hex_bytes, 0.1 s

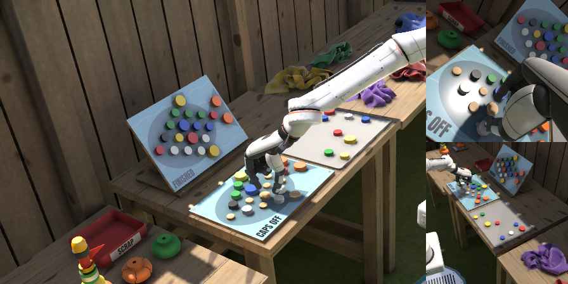R 21 880 1310, -1 100 0, -81 -1 58, 19, tips 21 38 176, 21 96 178, 9 61 102, -14 58 91, -31 56 82. Base. Camera 1764, -8 47 88, 99 16 0

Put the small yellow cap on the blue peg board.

72C7D07FA7FA8058F0DA08008008008008008007FA80A80F800800800800800800800800800
